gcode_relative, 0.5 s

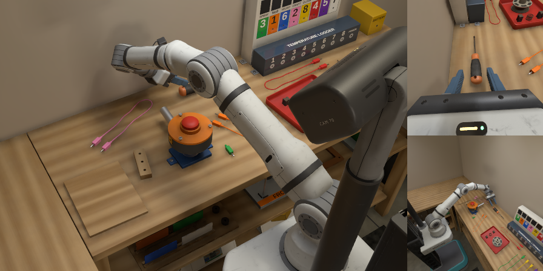R 747 -30 927, -2 -78 -62, -100 2 0, 50. Base. Camera -334 593 1920, 59 -39 -71, -53 -84 2

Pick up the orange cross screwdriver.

G91 G1 X-0.4 Y-9.0 Z-17.2
